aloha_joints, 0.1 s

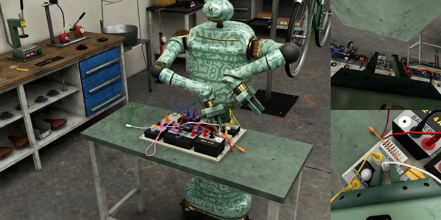R joints 79 1 -109 101 -153 63 -141, 360 148 922, 26 45 -85, 87 -50 0, 20. L joints 117 46 -129 127 135 -142 45, 358 361 1078, -1 74 -67, -100 -2 -1, 40. Torso joints 396. Base. Camera 1938 888 1877, -75 -51 -43, -54 84 -5
[2.040, 0.796, -2.248, 2.225, 2.354, -2.483, 0.779, 0.37, 1.385, 0.020, -1.902, 1.754, -2.676, 1.104, -2.454, 0.19, 0.396, 0.000, 0.000, 0.000]

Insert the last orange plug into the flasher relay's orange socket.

[2.040, 0.797, -2.248, 2.225, 2.353, -2.483, 0.779, 0.37, 1.427, 0.038, -1.886, 1.807, -2.662, 1.142, -2.438, 0.19, 0.396, 0.000, 0.000, 0.000]
